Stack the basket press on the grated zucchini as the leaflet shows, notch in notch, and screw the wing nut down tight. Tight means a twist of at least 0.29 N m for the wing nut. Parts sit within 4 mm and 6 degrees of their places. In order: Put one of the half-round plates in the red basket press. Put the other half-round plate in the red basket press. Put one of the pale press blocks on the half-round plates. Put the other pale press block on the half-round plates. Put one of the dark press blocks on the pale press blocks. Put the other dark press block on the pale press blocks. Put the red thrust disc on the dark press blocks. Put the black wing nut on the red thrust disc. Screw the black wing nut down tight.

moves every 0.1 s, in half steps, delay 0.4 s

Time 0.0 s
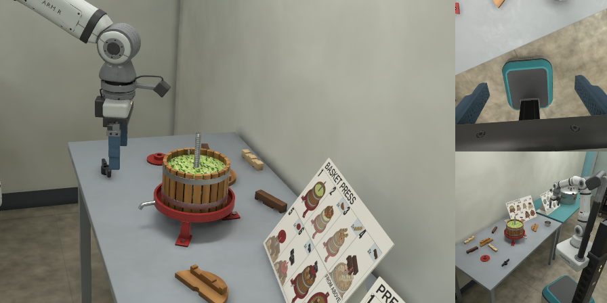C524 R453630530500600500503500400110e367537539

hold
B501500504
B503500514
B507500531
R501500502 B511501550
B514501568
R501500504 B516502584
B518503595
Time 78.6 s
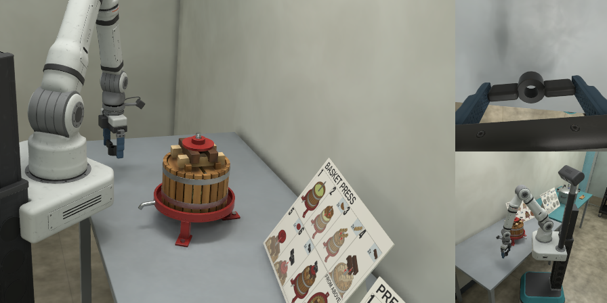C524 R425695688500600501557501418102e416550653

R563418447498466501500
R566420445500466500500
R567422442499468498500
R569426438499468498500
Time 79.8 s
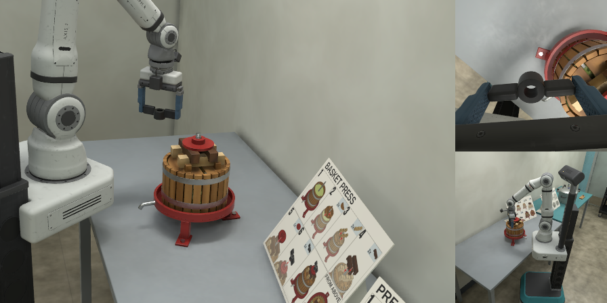C524 R465650652500600500597500474102e409534605

R577486423500466500500
R570494433499470498500
R544508459499480498500
R518516484499490498500
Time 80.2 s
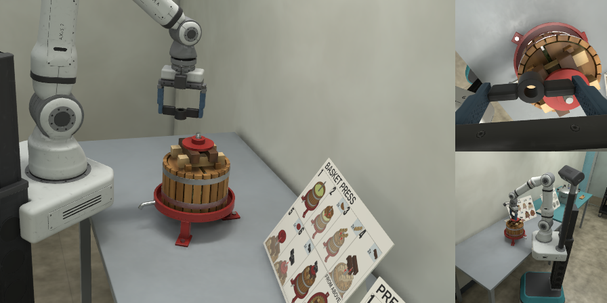C524 R482644636500600500600500497102e411534603

R502518499
R501514502500498500500
hold
R500502500
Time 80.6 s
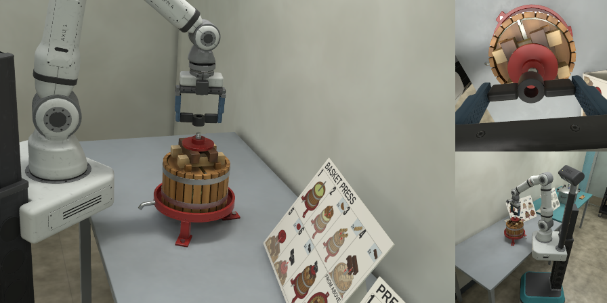C524 R491645627500600500599500512102e417535604

hold
hold
R502504499
R504510499498500501500
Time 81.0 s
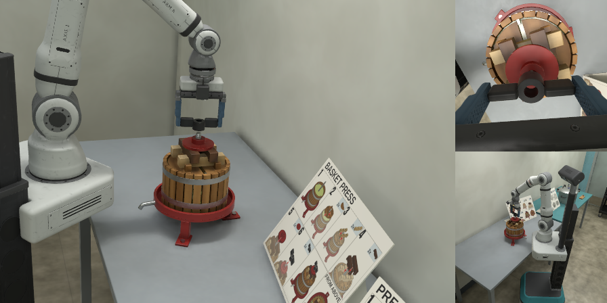C524 R491647627500600500599500513102e418535604

R502512499
R500512500
R499510498
R500510500499506498500
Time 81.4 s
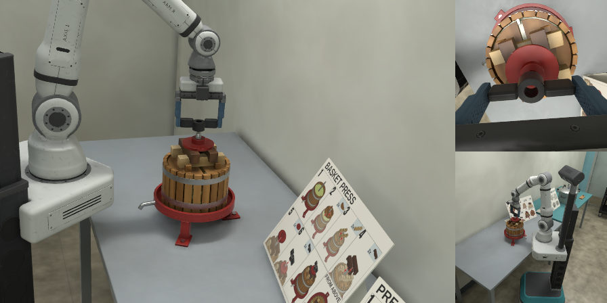C524 R491648627500600500599500513102e419535605

R500506500499540498500
R500506500500576500500
R500506500499594498500
R500506500499598498500
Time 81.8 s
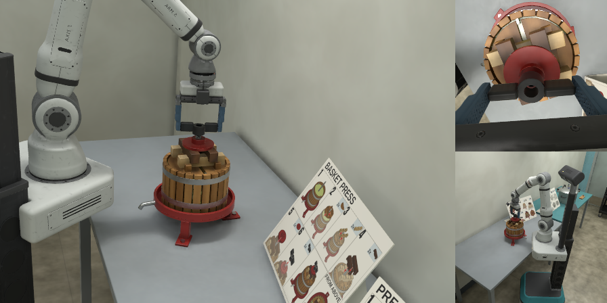C524 R491651627500600499599500512102e421536605

R500506500499600498500
R500506500497600500500
R500506500497600500500
R500506500497600500500
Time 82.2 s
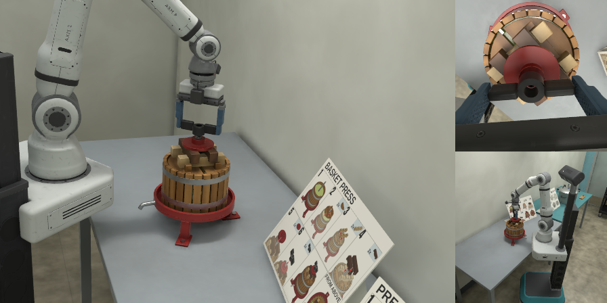C524 R491651627500600500589500455102e421536605

R501506502497600500500
R501506502497600500500
R501506502497600500500
R501506502497600500500
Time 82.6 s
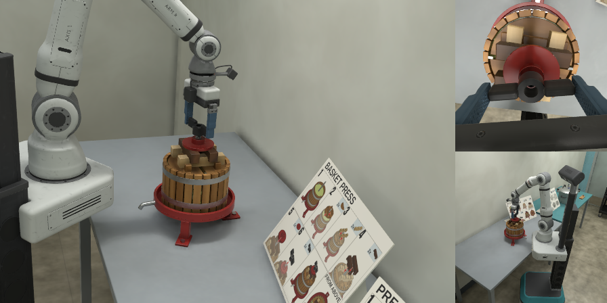C524 R491651627500600500540500408102e421536605

R501506502497600500500
R501506502497594500500
R501498502497562502500
R501492502497526502500
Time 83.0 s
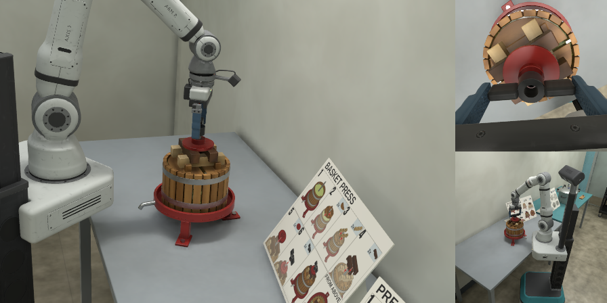C524 R491651627500600501471501404102e421536605

hold
hold
R501492502498500501510
hold
